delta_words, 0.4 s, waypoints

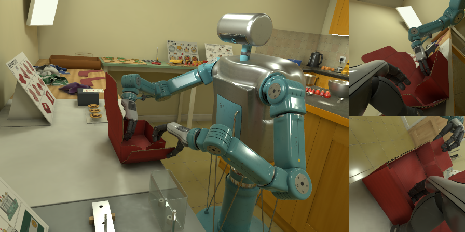R -170 434 1024, -34 94 -4, 44 12 -89, 57, tips 15 12 124, 20 85 125, 4 83 125. L 0 375 803, -47 81 35, 63 59 -51, 55, tips 15 -11 125, 21 -81 125, 4 -81 125. Base. Camera 458, 3 31 95, 100 -10 0

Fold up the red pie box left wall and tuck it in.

R down 15 away 2 tipaway 2 open 6t500500500i505511500m500500500 L left 68 up 38 away 24 tipnear 3 cw 13 tipleft 6 close 2t499497499i500500500m500500500 B500500500
